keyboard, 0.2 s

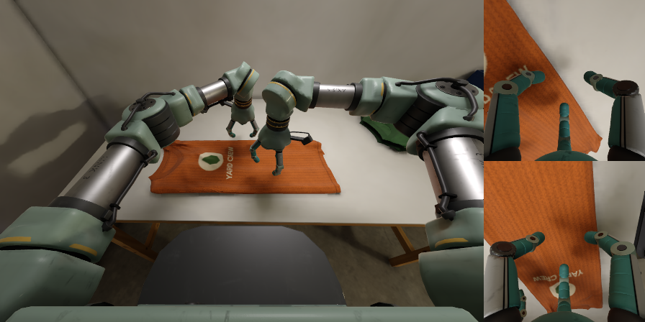R 95 416 369, 0 100 0, -71 0 -71, 71, tips 0 -43 147, 38 22 147, -37 21 147. L 2 431 559, -1 97 25, -2 -25 97, 70, tips 0 43 147, 37 -21 147, -37 -21 147. Base. Head 0 48. Camera 1299, 0 75 67, 100 0 0

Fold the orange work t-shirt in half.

R> a16 f5 s14 e4
